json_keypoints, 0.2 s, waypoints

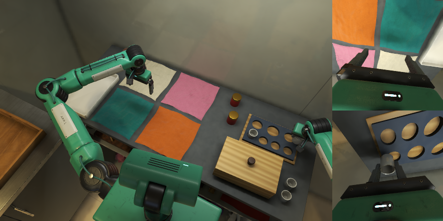R 700 -384 90, 32 0 -95, 0 100 0, 41. L 544 384 187, 0 0 -100, 0 100 0, 110. Base. Camera -57 -93 1132, 48 27 -84, 48 -88 -1
{"right": {"points": [661.4, -383.8, 204.1, 699.5, -414.2, 90.3, 699.7, -353.7, 90.3]}, "left": {"points": [544.5, 384.3, 306.6, 544.1, 449.1, 186.5, 544.2, 319.1, 186.6]}, "base": [0.0, 0.0, 0.000]}

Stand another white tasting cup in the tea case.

{"right": {"points": [629.4, -376.0, 202.5, 666.8, -402.4, 88.3, 666.9, -348.7, 88.6]}, "left": {"points": [544.0, 384.9, 306.5, 543.8, 449.8, 186.5, 543.9, 319.8, 186.6]}, "base": [0.4, 0.0, 0.000]}
